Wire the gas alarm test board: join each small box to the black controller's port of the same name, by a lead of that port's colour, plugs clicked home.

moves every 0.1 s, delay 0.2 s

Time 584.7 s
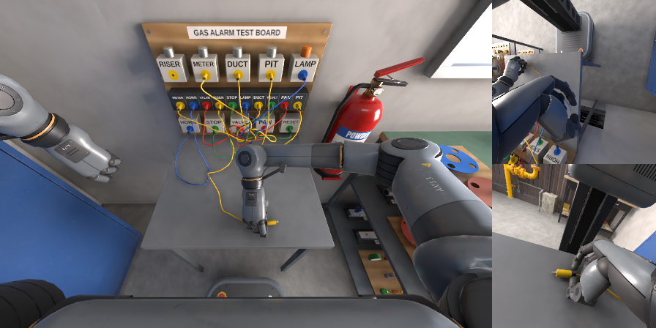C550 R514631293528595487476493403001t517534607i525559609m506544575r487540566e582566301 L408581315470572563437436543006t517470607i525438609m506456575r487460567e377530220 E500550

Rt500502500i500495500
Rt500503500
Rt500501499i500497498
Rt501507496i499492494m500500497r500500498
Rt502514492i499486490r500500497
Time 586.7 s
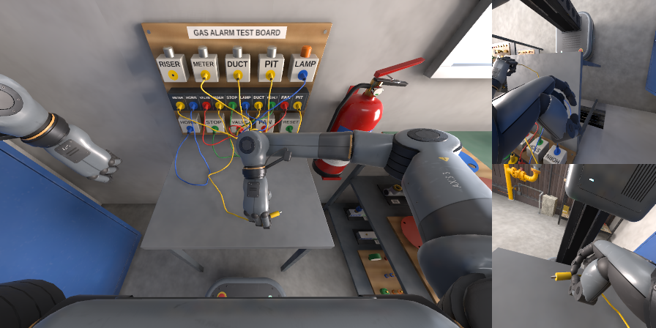C550 R514617293526596487476493403000t516537607i524551609m506544570r487541562e584560301 L408581315470572563437436543006t517470607i525438609m506456575r487460567e377530220 E500550

R471467523505497517500
R467466527508495521500
R466468528510494523500
R465470529513493524500
R465471529515493524500
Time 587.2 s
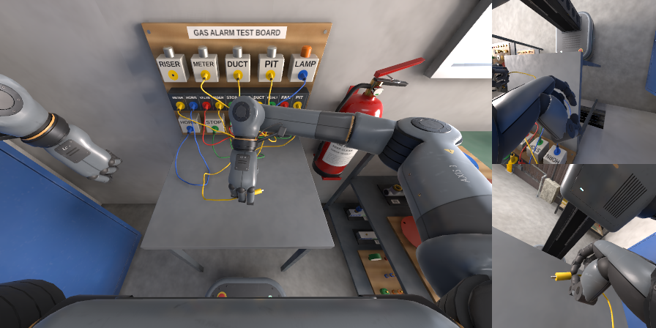C550 R498600307494600500485499401000t516537607i524551609m506544570r487541562e580555303 L408581315470572563437436543006t517470607i525438609m506456575r487460567e377530220 E500550

R466473528517493524500
R467474529518492523500
R467475529520492522500
R466476530522492522500
R466477531524492520500
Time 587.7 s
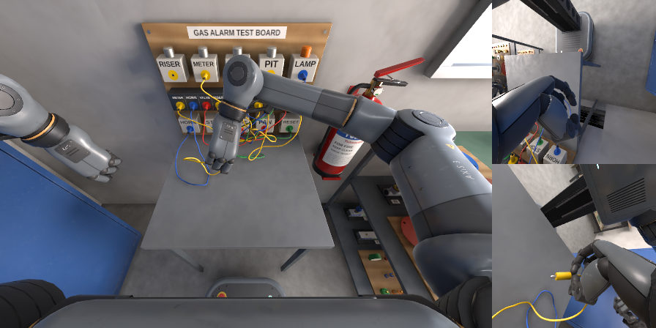C550 R477584324451583526495527404000t516537607i524551609m506544570r487541562e576552305 L408581315470572563437436543006t517470607i525438609m506456575r487460567e377530220 E500550

R466478531525493518500
R465479532525493517500
R465480534525493515500
R465480536525494513500
R465480537525495512500
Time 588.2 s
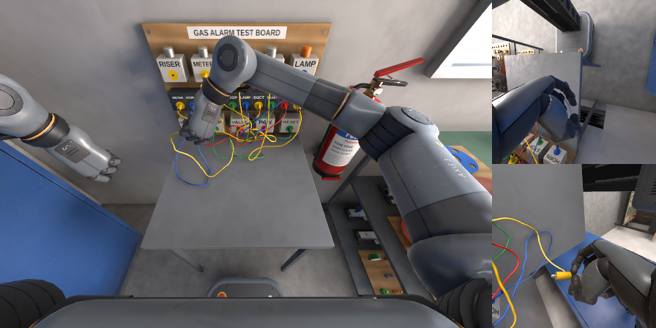C550 R457571343423545546493565425000t516537607i524551609m506544570r487541562e569552307 L408581315470572563437436543006t517470607i525438609m506456575r487460567e377530220 E500550

R466481539522497509500
R468483540517498506500
R472485539511499504500
R477488536
R484493531
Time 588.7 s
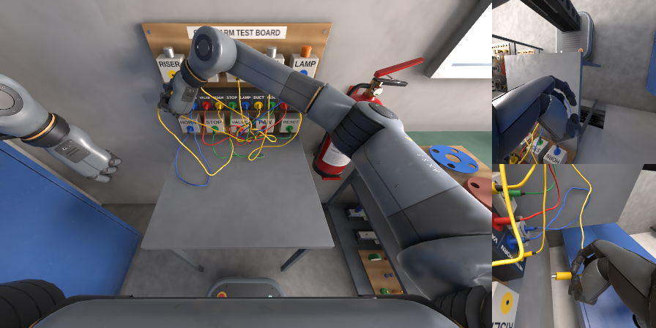C550 R439559364415516551486586451000t516537607i524551609m506544570r487541562e552550308 L408581315470572563437436543006t517470607i525438609m506456575r487460567e377530220 E500550

R491498526
R497500518
hold
hold
hold
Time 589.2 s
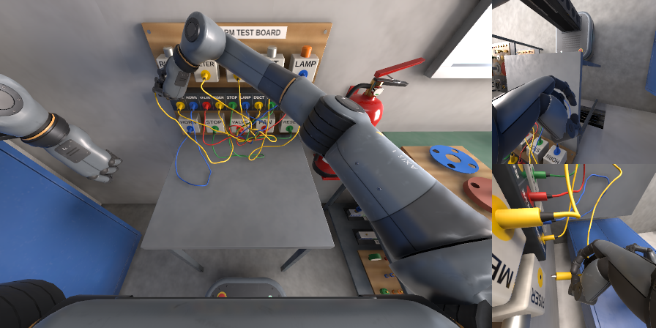C550 R434557376416515551486586451000t516537607i524551609m506544570r487541562e539547307 L408582315470572563437436543006t517470607i525438609m506456575r487460567e377530220 E500550

R500501500
hold
hold
R500501504501499499500
R501502509502498499500
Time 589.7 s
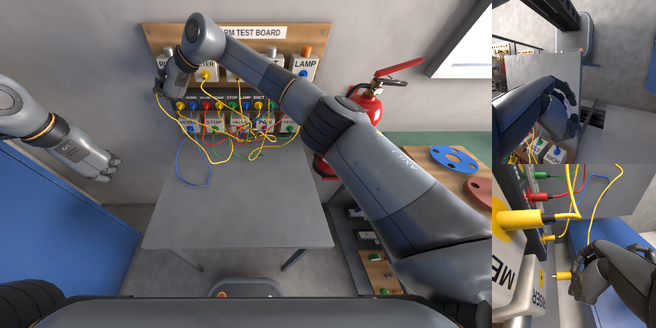C550 R434557376416515552486586451000t516537607i524551609m506544570r487541562e539547307 L408581315471572563437436543006t517470607i525438609m506456575r487460567e377530220 E500550

R500501509502498499500
R500500507
R500500505
R502500503500501500500
R504499502501502500500
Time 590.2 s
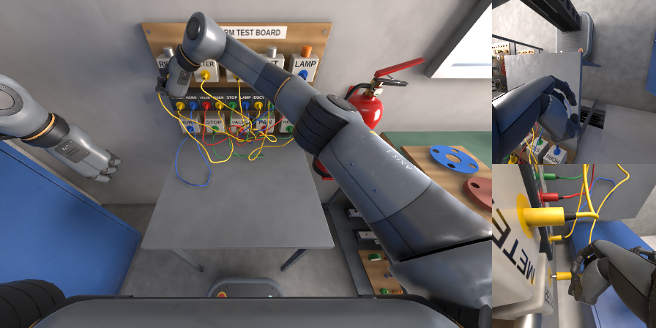C550 R434558380415515550488587453000t516537607i524551609m506544570r487541562e534546306 L408581315470572563437436543006t517470607i525438609m506456575r487460567e377530220 E500550

R505500502501503500500
R506500501501503499500
R508499501502503499500
R509499501502504499500t502506498i499495497
R509499502502504499500
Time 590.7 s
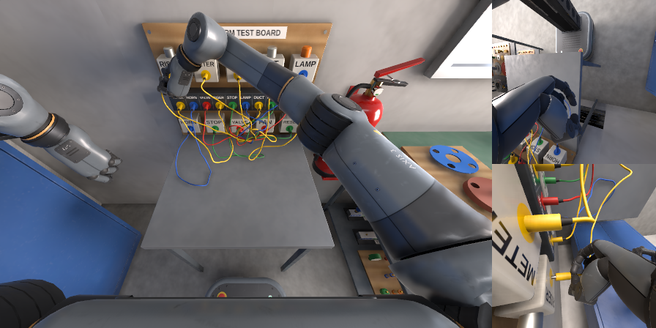C550 R436558380417515554487589456000t516537608i524552609m506544570r487541562e539546307 L408581315471572563436436543006t517470607i525438609m506456575r487460567e377530220 E500550

R506499502
Rt503507496i500493496m500500499r500500499
hold
hold
Rt503509496i499491495m500500498r500500499
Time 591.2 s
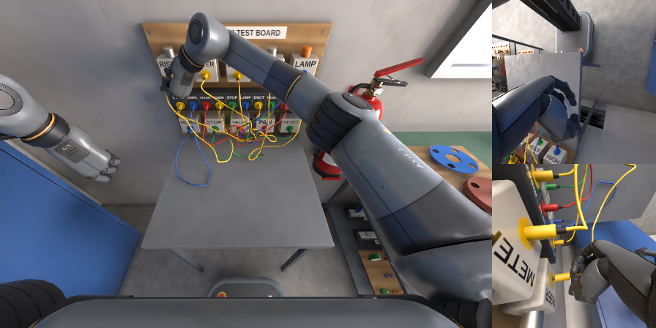C550 R438557380419515557486589457000t515537608i524552609m506544570r487541562e542546308 L408581315471572563436436543006t517470607i525438609m506456575r487460567e377530220 E500550

hold
R502499504t503510495i499490494m500500498r500500498
R503499506
R503499508t503511494i499489493m500500499
R503499510
R503498511t504512493i499488492m500500498r500501499
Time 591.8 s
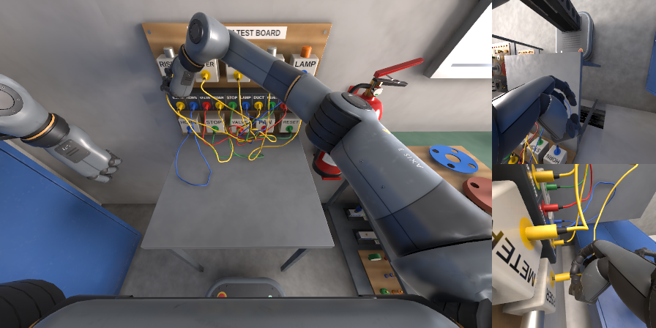C550 R439557381419515557487589457000t515538608i524552609m506544568r487541560e541546308 L408581315471572563437436543006t517470607i525438609m506456575r487460567e377530220 E500550

R504498512
R503499512t504513493i499486492r500501499
R501499510
R501499510t504514492i499485491m500501499r500500499
R501499509
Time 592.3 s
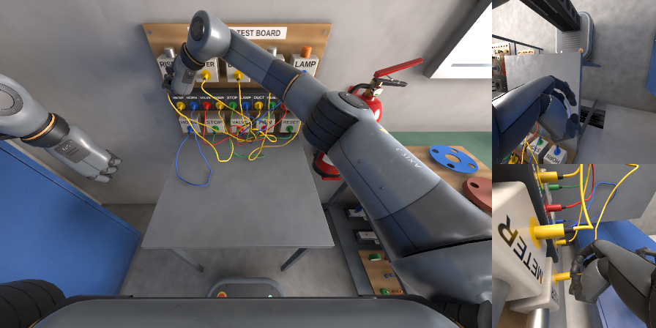C550 R439557382419515556487589457000t515539608i524553609m506544566r487542559e539546308 L408581315471572563437436543006t517470607i525438609m506456575r487460567e377530220 E500550

R501500506501501501500t505514492i499484490m500501498r500500498
R503500503
R503500501
hold
R502499501
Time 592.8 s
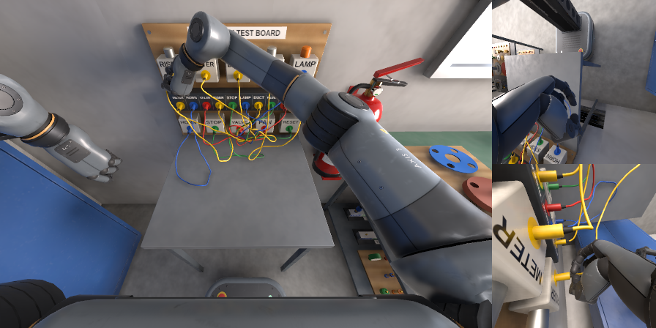C550 R439557382419514557486589457000t515539608i524552609m506545564r487542557e541546307 L408581315471572563436436543006t517470607i525438609m506456575r487460567e377530220 E500550

R502499501t505515491i499484489r500501500
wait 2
Rt504514492i499486491m500500501r500500501
Rt503505496i500496495m500499505r500498504
Rt503495499i501507499m500497508r500496507
Rt502492500i501511500m500499507r500499507
Rt502491500i501511500m500501507r500500506
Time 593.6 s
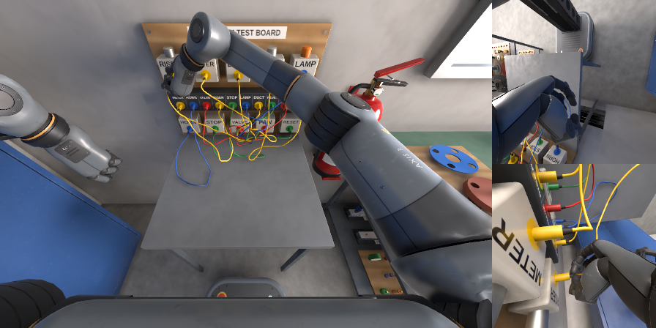C550 R439557382419514557486589457000t515538608i524552609m506544566r487542559e541546307 L408582315471572563436436543006t517470607i525438609m506456575r487460567e377530220 E500550

Rm500501505r500500504
Ri500502500
Rt500499500i500499500m500500501
Rt500501500
Ri500499500
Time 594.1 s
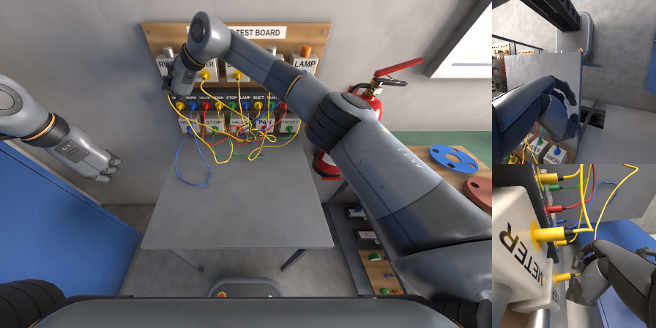C550 R439557382419514557486589458008t517529607i525564609m506544575r487540566e541546307 L408581315470572563437436543006t517470607i525438609m506456575r487460567e377530220 E500550

R502499498
R505499495
R509499490
R512498483
R512497473
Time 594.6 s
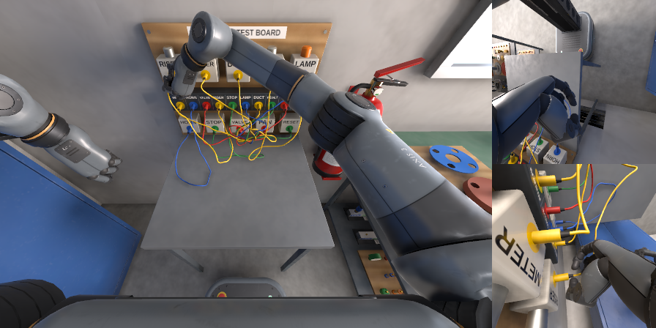C550 R441557379419514557486590458006t517530607i525562609m506544575r487540567e546546308 L408582315471572563436436543006t517470607i525438609m506456575r487460567e377530220 E500550

R506496462
R505496452
R509495444
R520497445
R533500451
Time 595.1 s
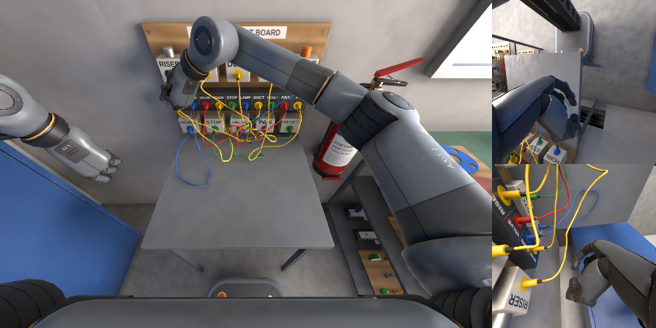C550 R446555357419514558485590458006t517530607i525562609m506544575r487540567e563545308 L408582315471572563436436543006t517470607i525438609m506456575r487460567e377530220 E500550

R545503459499500500500t500494500i501506500
R552506468497500501500t500488500i501512500
R554509476491503504500t500483503i502517503
R554510481483507508500t500483510i501515509
R553509484478510511500t500488509i501509508
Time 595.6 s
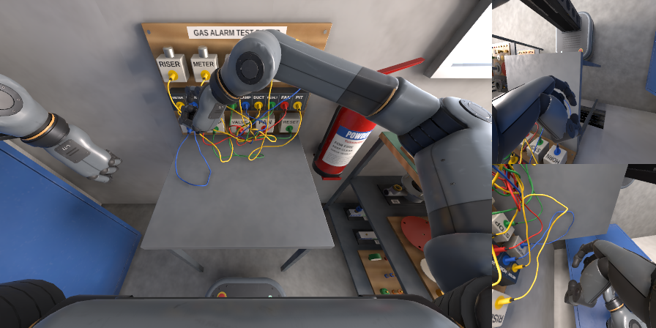C550 R470557336421515559481586453022t517520608i526573610m506544575r487540567e591548298 L408581315471572563436436543006t517470607i525438609m506456575r487460567e377530220 E500550

R554509486476513512500i501506506
R554510487477515510500e544505452
R553510488478517508500
R553510489480519506500
R554510490481521502500
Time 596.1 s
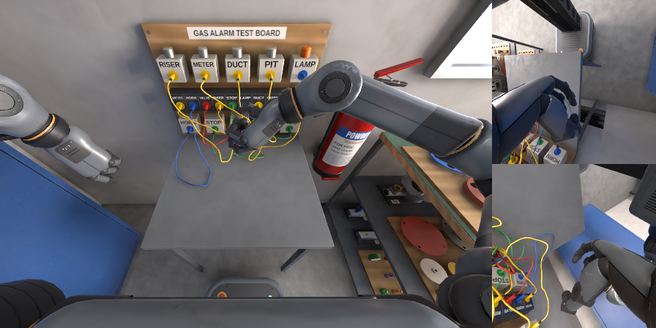C550 R499564328433527569452556432040t517508617i527585619m506544575r487540567e615553274 L408582315471572563437436543006t517470607i525438609m506456575r487460567e376530220 E500550

R553510491483522497500
R553510491485522493500
R552510492486521489500
R551510492486520485500
R551510493488519482500
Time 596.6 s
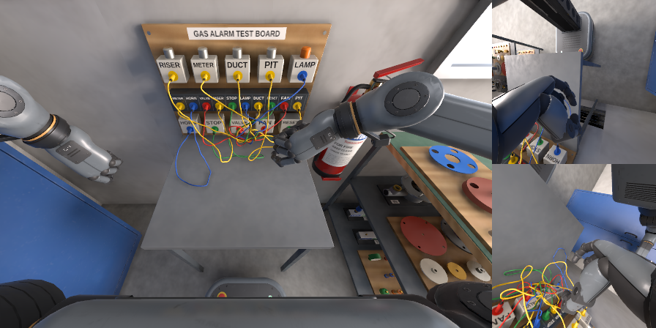C550 R529571322468554578429541442040t517508617i527585619m506544575r487540567e624532243 L408582315471572563437436543006t517470607i525438609m506456575r487460567e376530220 E500550

R552511494489518479500e490477480
R551512493489516478500
R550512494490514478500
R547511495493510481500
R543510495496507486500
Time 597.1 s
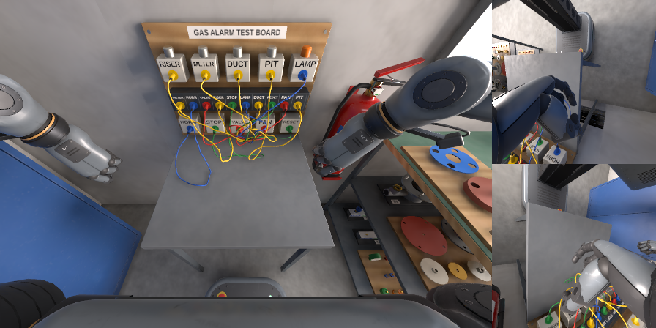C550 R558577318516572567431557455040t517508617i527585619m506544575r487540567e620518233 L408581315471572563437436543006t517470607i525438609m506456575r487460567e377530220 E500550

R536508495497504492500
R530507495
R521505497500500499500
R509502499
hold
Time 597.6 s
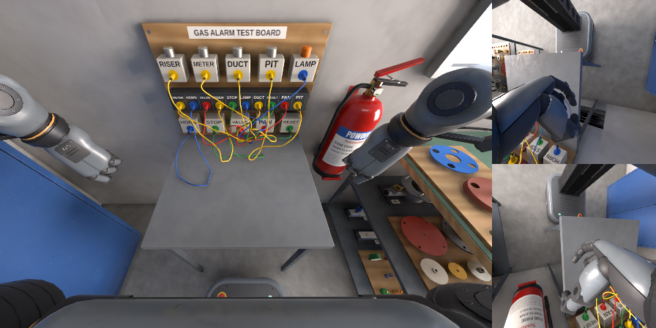C550 R577581315530572563436564457040t517508617i527585619m506544575r487540567e614510224 L408581315470572563437436543006t517470607i525438609m506456575r487460567e377530220 E500550

R500500500
hold
hold
hold
hold
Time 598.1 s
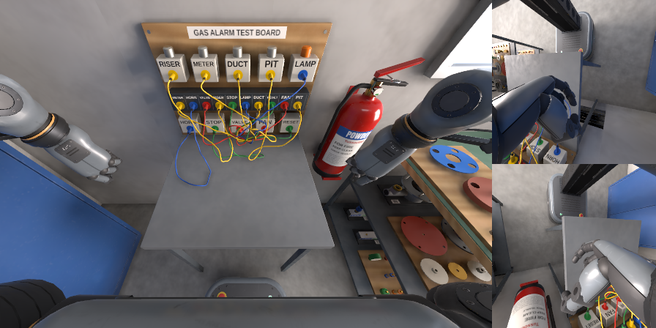C550 R578582315530572563437564457040t517508617i527585619m506544575r487540567e613510224 L408581315470572563437436543006t517470607i525438609m506456575r487460567e377530220 E500550

hold
hold
hold
hold
hold
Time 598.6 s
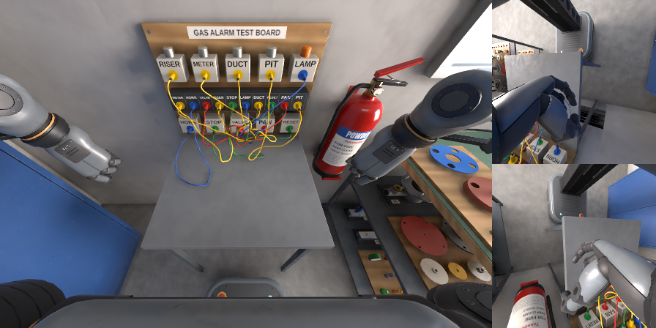C550 R578582315530572563437564457040t517508617i527585619m506544575r487540567e613510224 L408581315470572563437436543006t517470607i525438609m506456575r487460567e377530220 E500550

done
